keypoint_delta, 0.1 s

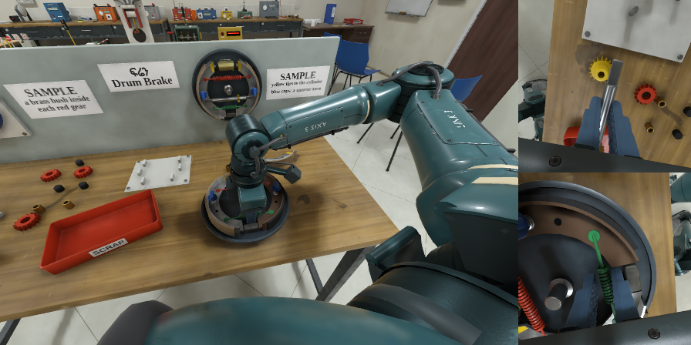R -21 383 272, -1 100 1, 19 1 -98, 17. L -590 282 182, 0 100 0, -20 0 98, 10. Base. Head -29 43. Camera 436, 0 68 73, 100 0 0

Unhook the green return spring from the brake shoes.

R500504500499501500500501500 L500500500502500489498500509 E501500
